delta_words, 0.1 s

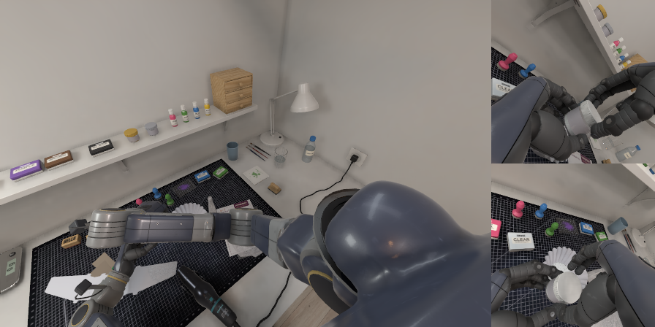R -292 553 295, 0 100 0, -6 0 100, 53, tips 14 12 124, 23 80 125, 7 81 126, -10 41 58, -22 40 53. L -298 589 290, 79 -4 61, 61 0 -79, 33, tips 15 -23 124, 21 -71 126, 3 -71 126, -12 -60 122, -28 -62 109. Camera 766, 0 68 73, 100 0 0

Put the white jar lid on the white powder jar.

R down 1 ccw 16 open 1t500499500i500501500m499500499r500499505l501499504 L right 0 tipaway 0 close 14t505460484i499526492m501516495r500500500l500499500
